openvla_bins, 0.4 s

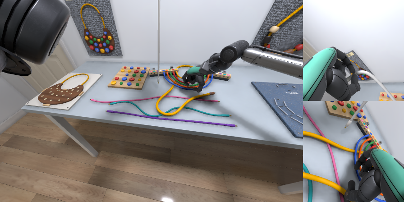R 188 -59 519, 6 72 69, -56 -55 62, 16, tips 17 26 106, 17 69 108, 6 43 75, -10 40 66, -21 39 59. L -14 -411 278, -14 25 96, 32 93 -20, 0, tips 18 -36 109, 19 -55 108, 7 -45 63, -10 -43 56, -22 -42 51. Base. Head 10 27. Camera 380, -5 -72 -69

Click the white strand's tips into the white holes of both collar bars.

128 128 128 128 128 128 41 128 128 128 128 128 128 128 128 128 128 128 128 128 128 128 129 150 148 128 128 128 0 128 128 128 128 128 128 128 128 128 128 128 128 128 128 128 128 128 128 128 128
